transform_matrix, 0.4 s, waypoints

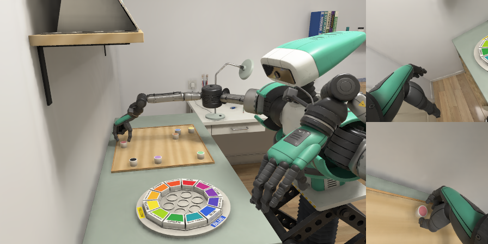R 712 -500 48, 0 1 -100, 94 -34 0, 27, tips 15 18 124, 15 76 125, 6 43 75, -10 40 66, -22 39 60. L 336 386 255, 0 0 -100, -96 -29 0, 96, tips 15 12 123, 21 -106 124, 4 -106 125, -13 -107 122, -28 -104 102. Base. Camera 586 853 570, -12 -94 -32, -99 14 -2
right matrix: 0.337 0.942 0.003 0.712 0.942 -0.337 0.005 -0.500 0.006 0.002 -1.000 0.048; gripper: 0.027; thumb: 0.015 0.018 0.124; index: 0.015 0.076 0.125; middle: 0.006 0.043 0.075; ring: -0.010 0.040 0.066; little: -0.022 0.039 0.060
left matrix: 0.289 -0.957 0.002 0.336 -0.957 -0.289 -0.001 0.386 0.002 -0.001 -1.000 0.255; gripper: 0.096; thumb: 0.015 0.012 0.123; index: 0.021 -0.106 0.124; middle: 0.004 -0.106 0.125; ring: -0.013 -0.107 0.122; little: -0.028 -0.104 0.102
base: 0.000 0.000 0.000

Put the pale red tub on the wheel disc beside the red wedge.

right matrix: 0.337 0.942 0.005 0.712 0.942 -0.337 0.005 -0.500 0.006 0.003 -1.000 0.033; thumb: 0.015 0.017 0.124; index: 0.015 0.075 0.125; middle: 0.006 0.044 0.074; ring: -0.010 0.040 0.065; little: -0.021 0.040 0.060
